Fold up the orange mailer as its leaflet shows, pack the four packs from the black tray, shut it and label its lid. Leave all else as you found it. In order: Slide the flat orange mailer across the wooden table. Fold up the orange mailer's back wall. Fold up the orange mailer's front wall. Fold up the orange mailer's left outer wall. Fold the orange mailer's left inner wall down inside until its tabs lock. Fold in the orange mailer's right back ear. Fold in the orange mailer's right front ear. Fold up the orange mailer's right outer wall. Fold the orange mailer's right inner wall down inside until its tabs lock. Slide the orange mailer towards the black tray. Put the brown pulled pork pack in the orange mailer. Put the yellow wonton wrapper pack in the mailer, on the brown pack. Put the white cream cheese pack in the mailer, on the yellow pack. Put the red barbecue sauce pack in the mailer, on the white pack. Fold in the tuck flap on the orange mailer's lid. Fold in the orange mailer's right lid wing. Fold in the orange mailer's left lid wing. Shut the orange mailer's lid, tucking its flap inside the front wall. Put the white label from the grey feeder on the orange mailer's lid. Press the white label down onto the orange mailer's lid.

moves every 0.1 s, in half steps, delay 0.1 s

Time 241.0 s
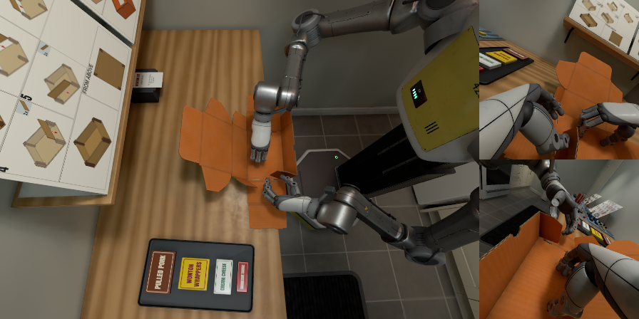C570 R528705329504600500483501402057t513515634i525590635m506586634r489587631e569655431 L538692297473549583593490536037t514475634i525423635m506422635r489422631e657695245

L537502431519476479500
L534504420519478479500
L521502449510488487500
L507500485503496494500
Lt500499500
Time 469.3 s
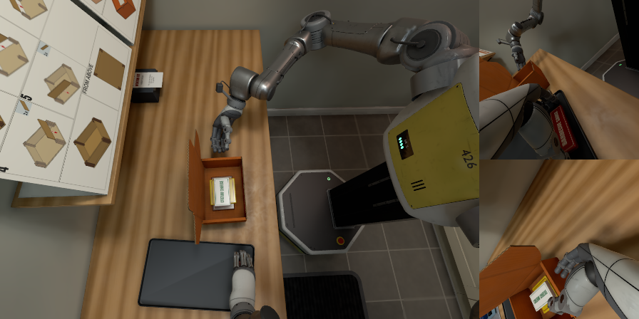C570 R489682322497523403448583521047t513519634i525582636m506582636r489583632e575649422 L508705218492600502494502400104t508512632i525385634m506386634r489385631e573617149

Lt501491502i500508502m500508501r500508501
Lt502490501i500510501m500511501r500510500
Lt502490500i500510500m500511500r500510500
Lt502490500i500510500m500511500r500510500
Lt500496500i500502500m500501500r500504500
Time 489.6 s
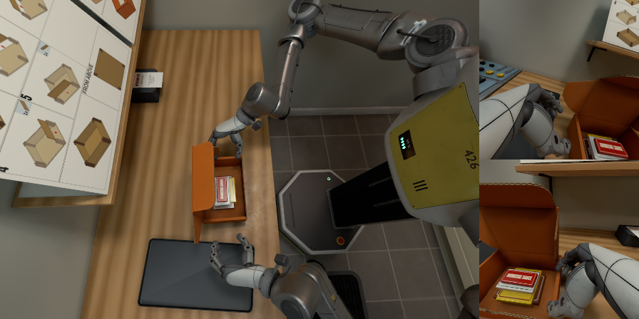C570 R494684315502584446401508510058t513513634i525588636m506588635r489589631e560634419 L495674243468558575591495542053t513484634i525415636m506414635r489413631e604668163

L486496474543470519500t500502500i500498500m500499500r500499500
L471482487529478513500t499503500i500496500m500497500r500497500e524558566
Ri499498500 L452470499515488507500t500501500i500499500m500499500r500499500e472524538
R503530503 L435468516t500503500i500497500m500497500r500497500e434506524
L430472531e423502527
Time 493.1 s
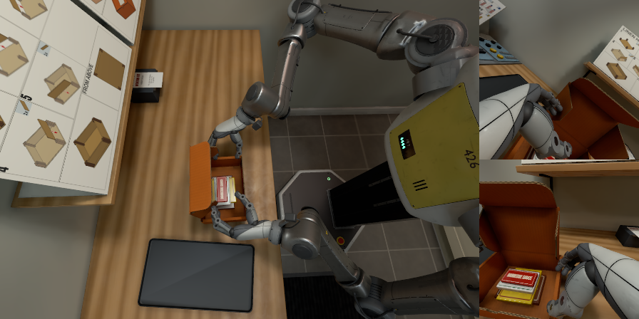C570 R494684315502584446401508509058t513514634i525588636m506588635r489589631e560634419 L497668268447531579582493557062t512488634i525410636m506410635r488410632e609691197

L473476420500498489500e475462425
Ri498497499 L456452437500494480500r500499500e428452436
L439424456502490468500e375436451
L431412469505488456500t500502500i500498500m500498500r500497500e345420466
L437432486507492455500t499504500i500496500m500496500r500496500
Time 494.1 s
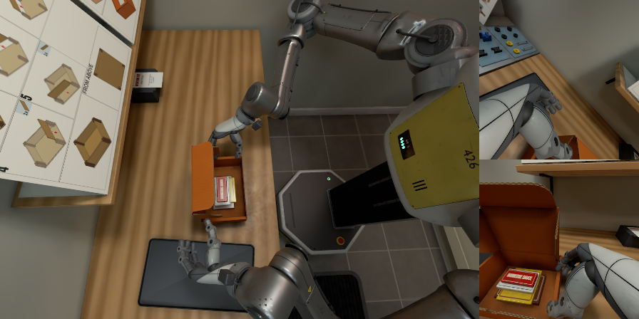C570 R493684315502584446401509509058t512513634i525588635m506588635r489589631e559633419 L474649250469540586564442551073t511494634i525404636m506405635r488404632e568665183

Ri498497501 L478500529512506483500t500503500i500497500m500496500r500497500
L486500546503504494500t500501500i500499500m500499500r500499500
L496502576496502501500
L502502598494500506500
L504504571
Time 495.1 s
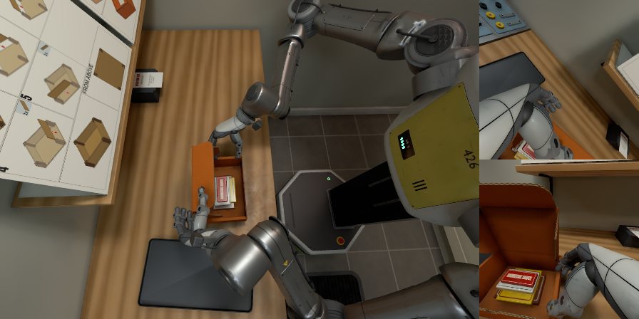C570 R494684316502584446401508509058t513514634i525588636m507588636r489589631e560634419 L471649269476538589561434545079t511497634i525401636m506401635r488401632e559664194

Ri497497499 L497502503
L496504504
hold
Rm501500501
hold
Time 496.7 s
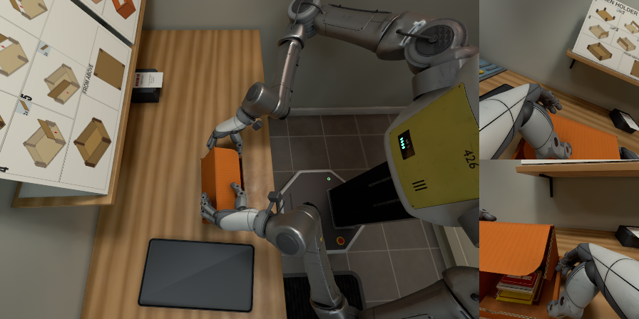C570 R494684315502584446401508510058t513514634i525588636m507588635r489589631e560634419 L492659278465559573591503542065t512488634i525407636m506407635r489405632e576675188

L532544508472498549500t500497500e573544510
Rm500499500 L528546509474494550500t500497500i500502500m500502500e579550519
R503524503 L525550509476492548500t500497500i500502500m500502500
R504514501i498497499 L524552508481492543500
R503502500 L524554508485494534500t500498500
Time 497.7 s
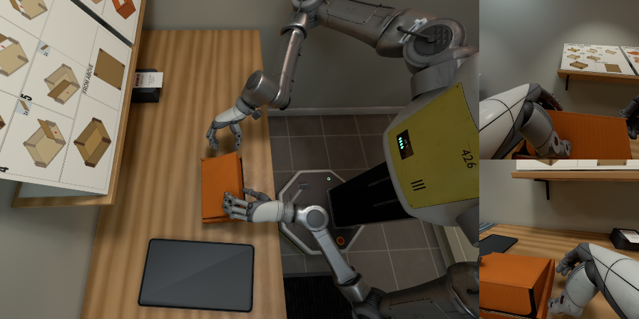C570 R493678324502585447401508509055t513516634i524586635m507587635r489589631e563626425 L503676280435554554576549542058t513485634i525412636m506410635r489401631e602689196

R500496508 L499494504514500448500t500499500i500499500m500501500r500501500e446490513
L497494503515500444500t500502500r500503500
L500494503512500446500m500499500r499502500
L503494503509502452500t500502500i500499500m500498500e443482516
L504496504508502465500m500499500r499502501
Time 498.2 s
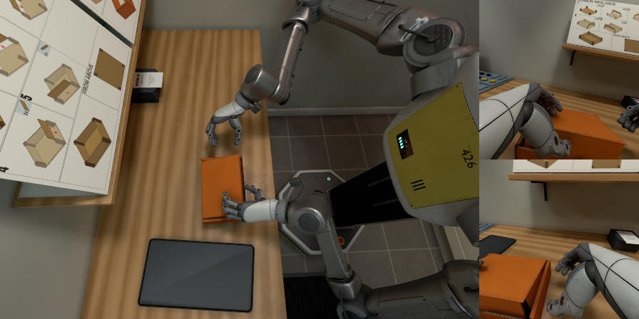C570 R493678326502585447401508509057t513514634i525587636m507588635r489589631e564625426 L503675282465570562589506545058t513485634i525411636m506410635r490398630e588686200

L506500500506500477500
L508516500503500489500t500501500r499504501
L510530499r499505501
L507530499r499506501
L504522499e509502495
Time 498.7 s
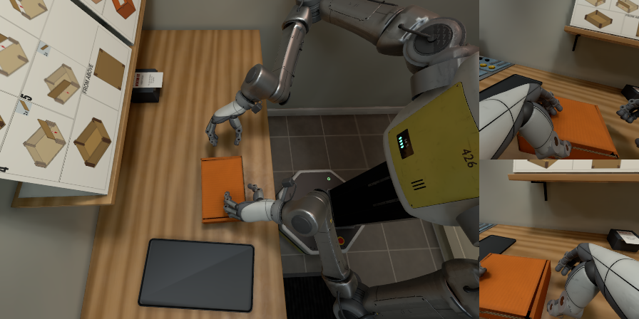C570 R493678326502585447401508509057t513514634i525587636m507588635r489589631e564625426 L505679282472572564590495544060t513486634i525410636m506410635r490401632e589687200

Lr498503500
L501506499
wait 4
R503498497 Lr497501500
hold
R503498497
hold
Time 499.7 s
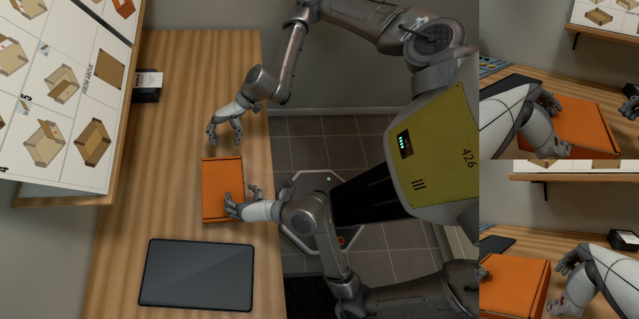C570 R493678325502585447401508509057t513514634i525587636m507588635r489589631e564625426 L505681283472572564590496544060t513486634i525410636m506410635r490402631e589686200

hold
L503484497t500499500i500503500m500504500r498504500
L501468496t500497500i500502500m500501500r499508500
L501460496t500496500i500502500m500501500r500510500
L503466494t500496500i500502500m500501500r501510500
R503498497 L503468492t500499500i500503500m500504500r500501500
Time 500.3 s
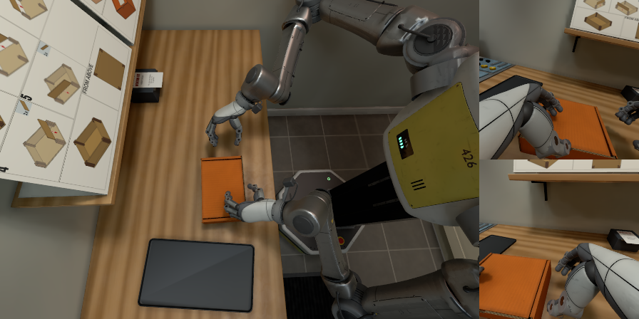C570 R493678325502585447401508509057t513514634i525587636m507588635r489589631e564625426 L505674282472572564590495544054t513483634i525413636m506412636r489413631e586685201

L504472487t500497500i500506500m500507500r500501500
L505476485t501494500i500508500m500509500r500504500e486490488
L505480482t501495500i500506500m500505500r500508500e489490486
L506484480i500506500m500505500r500510500e496492484
L507488479t500497500i500505500m500505500r500505500
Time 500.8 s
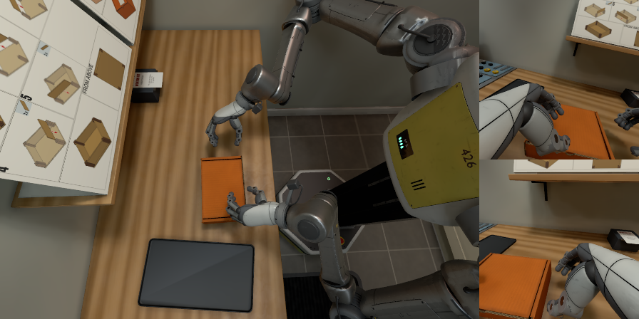C570 R493678325502585447401508509057t513514634i525587636m507588635r489589631e564625426 L506669278472572564590495544039t514477634i525423636m506422636r489421631e583684198

Lr500504500
L504498493t501497500
Li500502500
Lt500497499i500503499m500502499
Lt500498500i500499500m500501500
Li500499500
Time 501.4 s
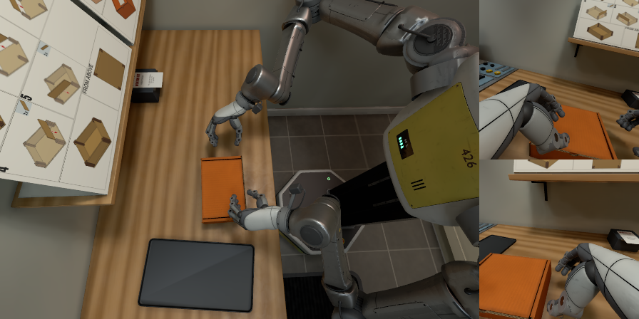C570 R493678325502585447401508509057t513514634i525587636m507588635r489589631e564625426 L506668276472572564589495544029t515472634i525427635m506427635r489425631e584683196

Lm500499500
L504498496
hold
L503498497
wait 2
R500496500
R487490501498500507500
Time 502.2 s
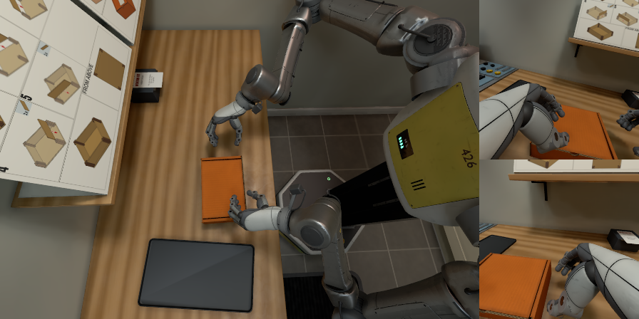C570 R493678325502585447401508509057t513514634i525587636m507588635r489589631e564625426 L507668276472572564590495544030t515472634i525427635m506426635r489425631e584683196

R459478506497502517500
R428464514495506530500
R399448528495508541500
R383436546496508551500
R377430565502510559500e509548486
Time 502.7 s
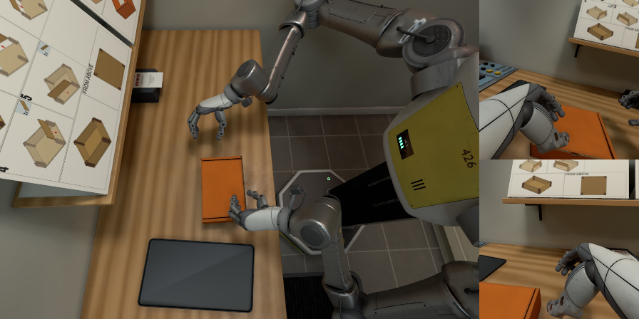C570 R471667331476580445403481513057t513514634i525587636m507588635r489589631e565630424 L507668276472572564589495544030t515472634i525427635m506426635r489425631e584683196

R382434588509512561500e513556485
R395446610516514560500e519564482
R411468627524516554500e524572479
R431496639532516544500e527574476
R452528643538516533500e530572477
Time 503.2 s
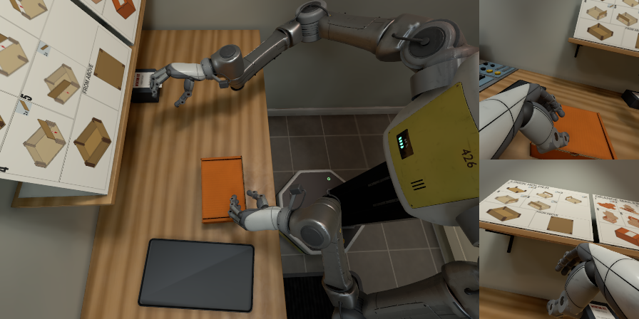C570 R443656361435567463425435514057t513514634i525587636m507588635r489589631e570644421 L507668276472572564590495544030t515472634i525427635m506426635r489425631e584683196

R472554641539516521500e530566477
R489574633537516509500e530560477
R502582617532514502500e527550479
R511578595527510496500e520538483
R514562570520508492500e513526488
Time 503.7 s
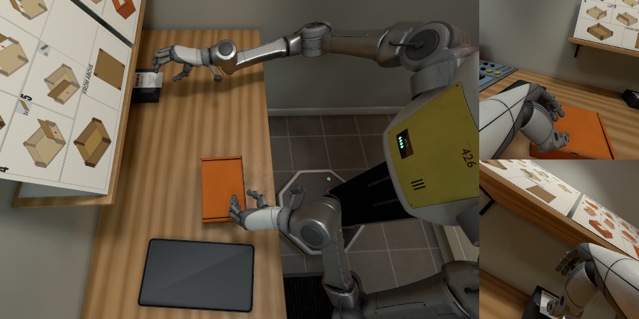C570 R439674395428569492431427500057t513514634i525587636m507588635r489589631e577657417 L507668276472572564590495544030t515472634i525427635m506426635r489425631e584683196

R511536540511506495500e506514492
R507514516
R503500503
hold
hold
hold
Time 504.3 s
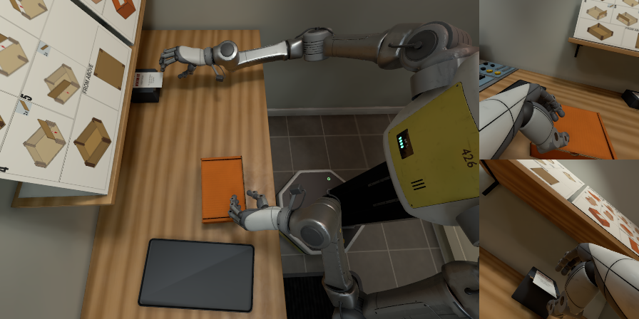C570 R440680401429571498429429498057t513514634i525587636m507588635r489589631e579659416 L507668276472572564590495544030t515472634i525427635m506426635r489425631e584683196

hold
R503494497
hold
R503494497
hold
hold
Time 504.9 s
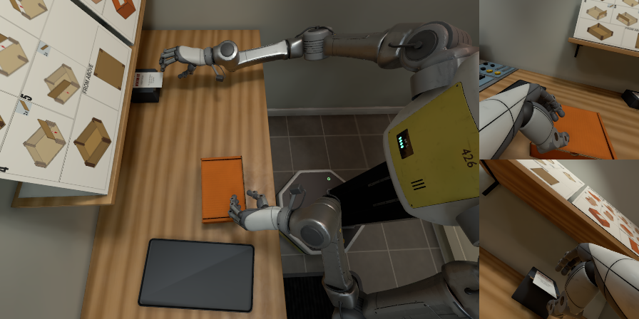C570 R440679401429571498429429498057t513514634i525587636m507588635r489589631e579658417 L507668276472572564590495544030t515472634i525427635m506426635r489425631e584683196

hold
R501498499t501503500i500497500m500497500r500497500
Rt501505500i500495500m500495500r500495500
R500502497t501505500i500495500m500495500r500495500
R499504496501500501500t501504500i500494500m500495500r500495500
R497506497t501504500i500495500m500495500r500495500
R497506497500500503500i500495500m500495500r500495500
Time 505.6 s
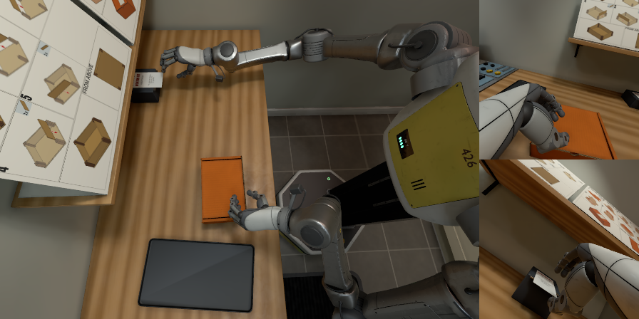C570 R440681401429570498430429498045t514520634i525580636m507581635r489582631e579661414 L507668276472572564589495544030t515472634i525427635m506426635r489425631e584683196

R494508497t501503500i500496500m500495500r500495500
R494512497501500504500t501503500i500496499m500495500r500495500
R492512497t501503500i500496499m500495500r500496500
R489518497501500504500t501504500i500496500m500496500r500496500
R479518498501500507500
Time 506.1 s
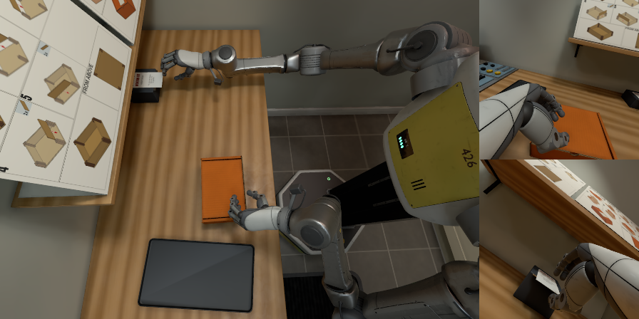C570 R437684401427568498432427497032t514525634i525573635m507573635r489574631e576671401 L507668276472572564589495544030t515472634i525427635m506426635r489425631e584683196

R470524498500502508500t501504500i500498500m500498500r500497500
R459520495498502507500
R451512495t501503500i500497500m500497500r500497500
R455502496t501503500
R466498497t501503500
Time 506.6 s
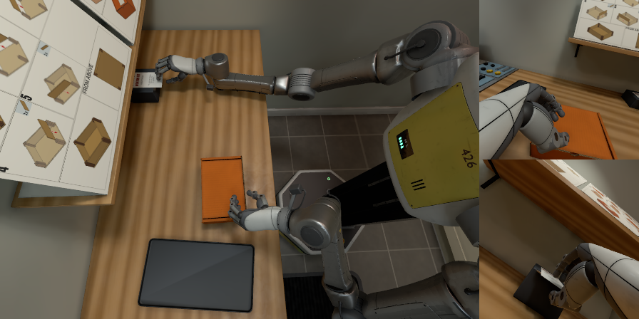C570 R427689401424565497435424498023t515530634i525569635m507569635r489570631e562673381 L507668276472572564589495544030t515472634i525427635m506426635r489425631e584683196

R484496498t500503500i499499500
R496494499t500499500
Rt499500500i500499500
R503494500501500501500t500505499i500497499m500498500r500497500
Rt500501500i500499500m500499500r500499500
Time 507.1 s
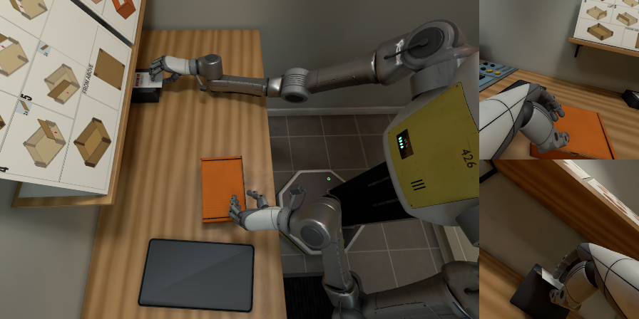C570 R423689400424565498435424498020t515532634i525567635m507568635r489569631e559671379 L507668276472572564590495544030t515472634i525427635m506426635r489425631e584683196

Rt500502500i500499500m500497500r500498500
Rt500501500m500499500
Rt500507498i500496499m500498499
Rt500501500i500499500m500499500
Rt499500500
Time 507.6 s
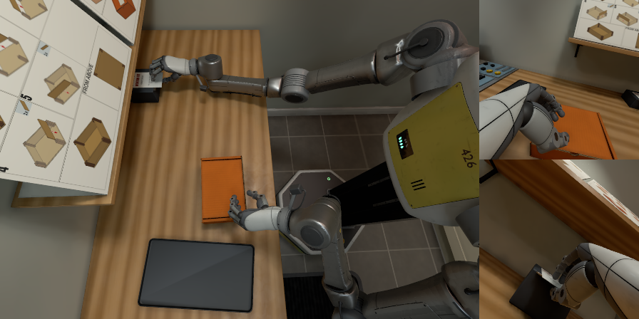C570 R423689400423564498436423498011t517538633i525564635m507565635r489566631e559671379 L507668276472572564589495544030t515472634i525427635m506426635r489425631e584683196

Rt500504499i500498499m500498499
Rt500499501i500499500m500499500r500498500
Rt500501502i500499501m500498501r500497500
Rt499499501i500501501m500500501
R504496499t500499500
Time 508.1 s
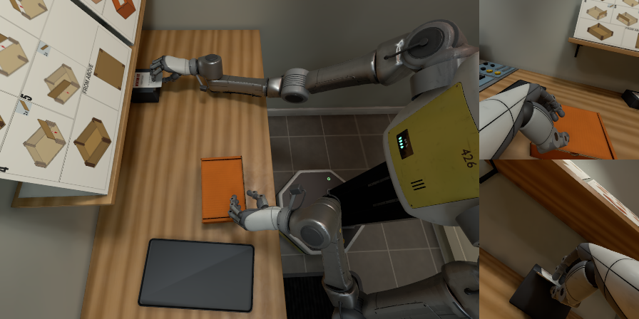C570 R423689400423564498436423498010t516537635i525564635m507563635r489564631e559671379 L507668276472572564590495544030t515472634i525427635m506426635r489425631e584683196

Rt500503499i500499499m500499499r500498500
Rt501508498i500496499m500497499r500497500
R506496500t500502500i500498500m500497500
R508496500t500502501i500497501m500496501r500495500
R511496500i500502500m500496500r500495500
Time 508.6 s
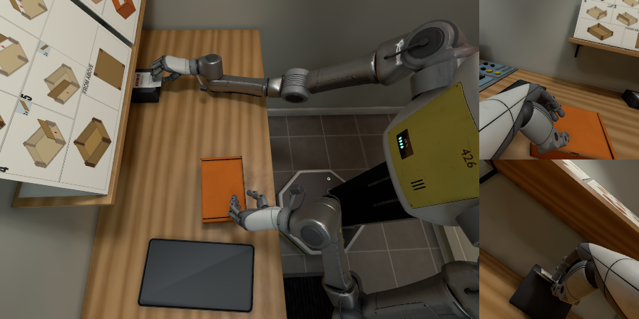C570 R424689401423564498436423498004t517541634i525562635m507561635r489560631e560672379 L507668276472572564590495544030t515472634i525427635m506426635r489425631e584683196

Rt501503501i500502500m500500499
Rt500503500i500498500m500497499r500499499
Rt501507497i500494499m500496498r500497499
Rt501511495i499492498m499494498
R506490500t501513495i499491497m499493497r500496498
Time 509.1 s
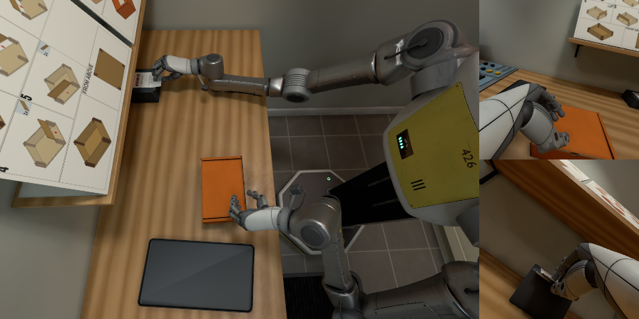C570 R424689401423564498436423498001t517544634i525561636m507561636r489558632e560672380 L507668276472572564590495544030t515472634i525427635m506426635r489425631e584683196

R508482500t501511496
R510476499t500510496
R511472500t500510496i498493497r500499500
R514472500t500510496
R516468499t500510497
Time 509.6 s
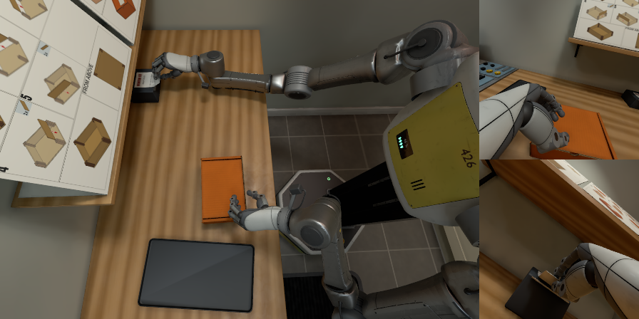C570 R426684401423564498436423498000t518546633i525558635m506558635r489556631e564672386 L507668276472572564590495544030t515472634i525427635m506426635r489425631e584683196

R523462498t500509497r500499500
R533456499t500509497
R535450499t499509497
R535450496t499509497r500499500
R534452492500498503500t499509497
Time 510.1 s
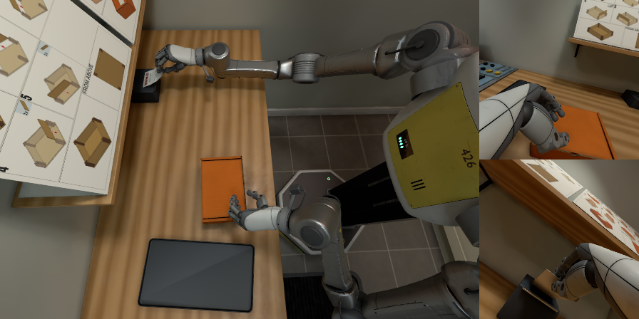C570 R432674401423564499436423498000t518546633i524558635m506558635r489555631e574666405 L507668276472572564590495544030t515472634i525427635m506426635r489425631e584683196

R533452488500498506500t499509496e526464559
R531452486500498506500t499509496r500499500e522464551
R527452488498500507500t499509496e518466541
R519468490t498509497
R509486495t498509497r500499500
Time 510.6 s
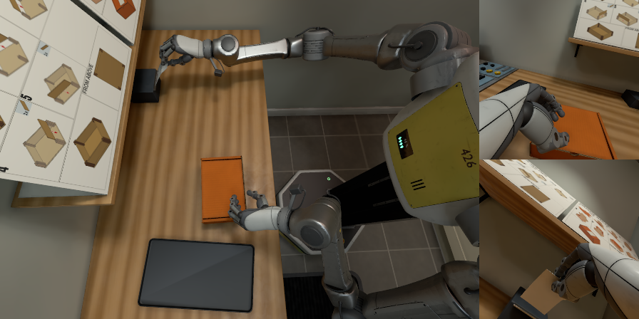C570 R440663399420561498439420498000t518546633i524558635m506558635r489554631e580657418 L507668276472572564590495544030t515472634i525427635m506426635r489425631e584683196

Rt498509497
Rt498509497
R507494490501498501500t498509497r500499500
R532490458501498504500t498509497m500496498
R558486425500498508500t498509497
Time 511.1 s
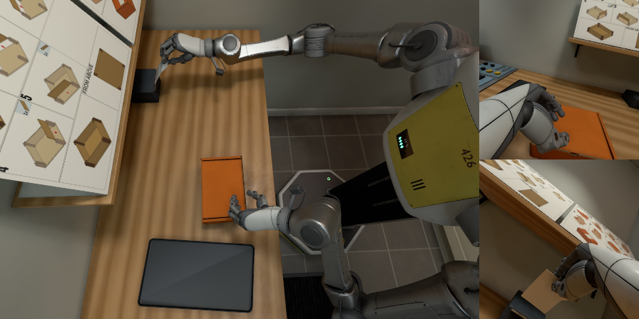C570 R441662398420560498440420498000t518546633i524558635m506558635r489552631e581656420 L507668276472572564590495544030t515472634i525427635m506426635r489425631e584683196

R571484407500498511500t497509497e532500516
R570486400500496508500t497509497r500501500e527510505
R566486398500496508500t497509497e518516496
R564490397500498508500t497509496e513524488
R563490398500498508500t497509496r500499500e507530479
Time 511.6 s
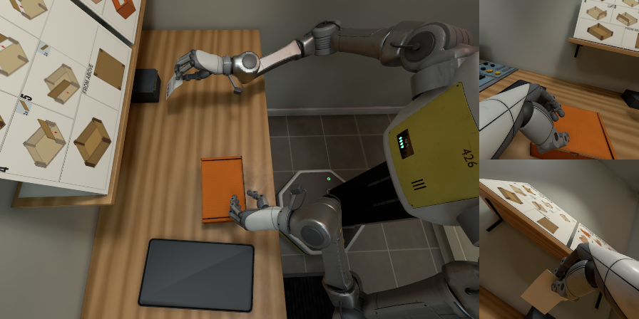C570 R458659373416553496447416497000t518546634i524558635m506558635r489553631e588659421 L507668276472572564590495544030t515472634i525427635m506426635r489425631e584683196

R561492397500498506500t497509497e503534472 Lm500501500r500501500
R560492395500498506500t497509497e496536465 Lt500496500i500502500
R556492396500498506500t497509497e492538460 Lt500499500i500501500
R553494396t496509497r500501500e487542452 L494498494499506504500t500498500i500502500r500502500
R552496392t496509497e483544444 L487498490494512508500t500494499i500504499m500502500r500502500
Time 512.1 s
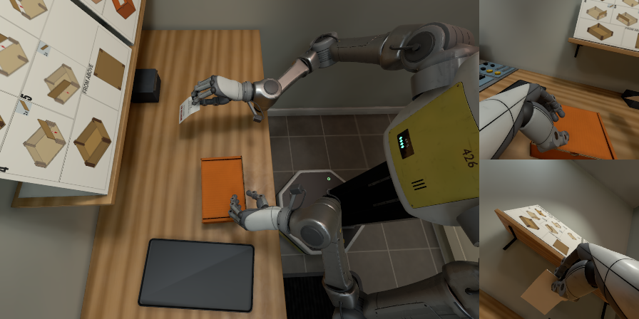C570 R473657347413549495451413497000t518546633i524558635m506558635r489552631e588668412 L507668276473572564590495544027t515470634i525428635m506427635r489426631e584683195

R550498385t496509497e479548432 L479500484493520515500t500501500i500501500m500499500
R550500379t496509497r500499500e476550420 L473500481491526520500t500497500i500502500m500501500r500502500
R549500378t496509496e475550410 L469502477490530521500t500501500i500500501r500501500
R546500378t496509496e476546403 L467502477490532524500i500501500m500501500r500502500
R543502378t496509496e479542398 L461504477488536525500t500495499i500503499m500502500
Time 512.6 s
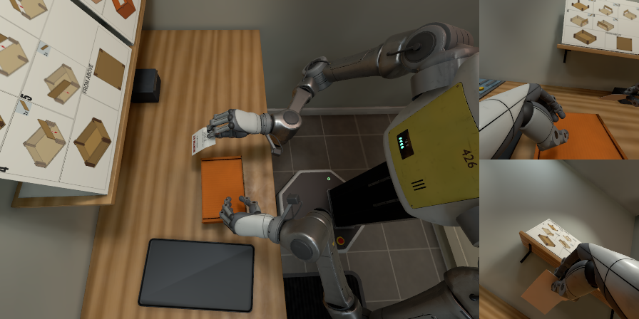C570 R486657316413549495451413496000t518546633i524558635m506558635r489552631e583681390 L500668272475573563596512523022t516468634i525431636m506428635r489429631e584675181

R543502381t496509497r500501500e484536396 L459502475487538527500t500499501i500502500r500502500
R539504396t496509497e489528408 L459504475487538527500t500501500i500501500m501500500
R533506419t496509497e494518428 L461504477490536527500t500497499i500503499m500501499r500502500
R522514451t496509497r500499500 L465504481491530522500t500499500i500501500m500503500
R513522479t496509497 L471506487494522517500m499500500
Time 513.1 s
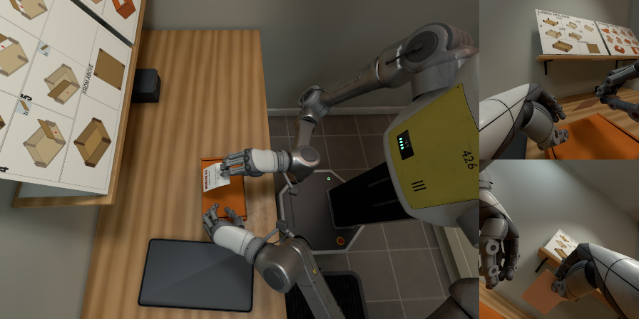C570 R496659289413549495451413496000t518546633i524558635m506558635r489553631e581688369 L489670266479575562593535489017t516465633i525434635m507430635r489432631e580660167

R509542497499498499500t496509497 L482510501496514510500t500496499i500502500m500501500
R507558504500500497500t496509497r500501500 L491514517t500501500i500500501m500501500
R513562504500500494500t496509496m500495498e521506513 L499520540t500501500i499500500m500499500
R520556503t496509496 L505524554t500496499i499503499m500501500
R521548505499498496500t496509497r500499500 L505518545t500501501i500499500m500502501
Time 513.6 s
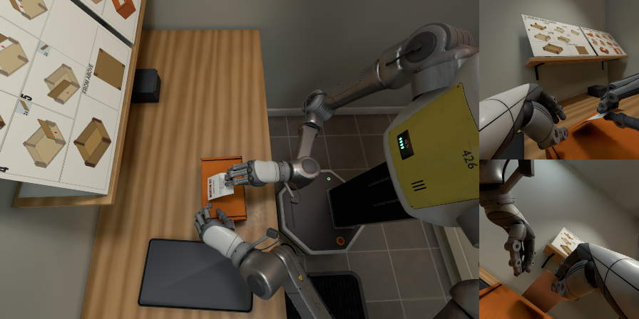C570 R498672288414551495449414496000t518545633i524558635m507557635r489553631e587690371 L485674270480576562589540480016t516465634i524435635m506431635r489432631e577662171

R518538505t496509497m500496498 L502508523499500501500t500499500i500501500m500501500
R513530502501500496500t496509497 Lt500494498i500503499m500502499
R508524500t496509496r500501500 Lt500502500i501499500m500501500
R506514500t496509496 Lt499504501
Rt496509497 L503498503
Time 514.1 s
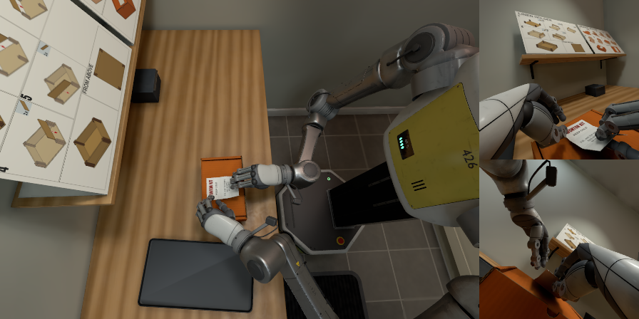C570 R502681288415553495447415496000t518545633i524558635m507557635r489552631e591691372 L485676274480576562589540480012t517462633i525436635m506433635r489432631e577664174

R503500503499500499500t496509497r500499500
R501498501t496509497
Rt496509496
Rt496509496r500501500
Rt496509497
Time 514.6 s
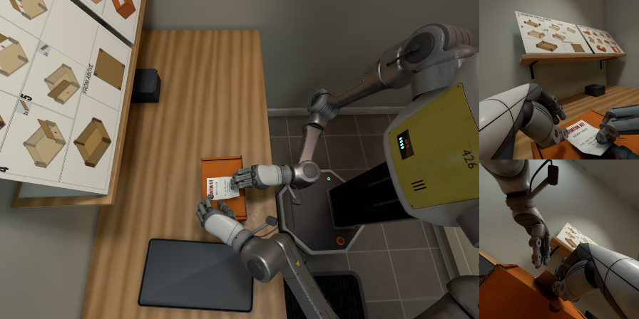C570 R502681288416554495447416496000t518545633i524558635m507557635r489552631e591691372 L485676274480576562589540480016t516465634i525434635m506434635r489432631e577664174

R503498503t496509497
R503500506t496510497r500499500 L501498504
Rt496509496
Rt496509496m499496498
Rt496509497r500501500
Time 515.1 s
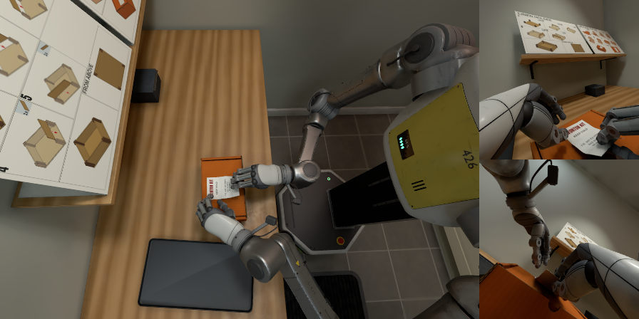C570 R502681289416554495447416496000t518545633i524558634m507557635r489552631e591691372 L485676274480576562589540480016t516465634i525434635m506434635r489432631e577665174

Rt496509497
Rt496510497 L502502517
R501498501t496510497r500499500 L502510545
Rt496509497 L500516561
Rt496509496 L499518554
